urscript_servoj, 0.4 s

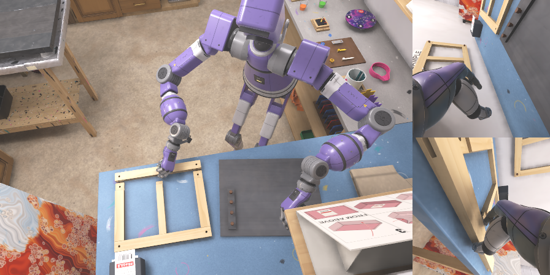R joints 66 41 -63 96 4 -56 12, 605 -214 18, 44 -54 -72, 78 63 0, 21, tips 15 21 124, 15 69 125, 6 44 63, -10 43 56. L joints 73 78 -56 111 37 -45 -4, 560 400 167, 45 55 -71, -77 63 0, 32, tips 15 -15 124, 15 -79 125, 6 -43 74, -10 -41 66. Torso joints 445. Base. Camera 914 285 1230, -41 -29 -87, -52 86 -4
servoj([1.1462, 0.7238, -1.1058, 1.6837, 0.0728, -0.9796, 0.2055]) # right
rq_move(199) # right
set_thumb([0.015, 0.021, 0.124]) # right
set_index([0.015, 0.069, 0.125]) # right
set_middle([0.006, 0.044, 0.063]) # right
set_ring([-0.010, 0.043, 0.056]) # right
servoj([1.2665, 1.3542, -0.9843, 1.9366, 0.6481, -0.7769, -0.0759]) # left
rq_move(171) # left
set_thumb([0.015, -0.015, 0.124]) # left
set_index([0.015, -0.079, 0.125]) # left
set_middle([0.006, -0.043, 0.074]) # left
set_ring([-0.010, -0.041, 0.066]) # left
set_torso([0.445])
set_base([0.000, 0.000, 0.0000])

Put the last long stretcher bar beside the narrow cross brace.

servoj([1.1412, 0.7224, -1.1058, 1.6788, 0.0658, -0.9727, 0.2093]) # right
rq_move(195) # right
set_thumb([0.015, 0.020, 0.124]) # right
set_index([0.015, 0.071, 0.125]) # right
set_middle([0.006, 0.045, 0.063]) # right
rq_move(170) # left
set_thumb([0.015, -0.014, 0.124]) # left
set_ring([-0.010, -0.041, 0.067]) # left
set_base([0.000, 0.000, 0.0002])
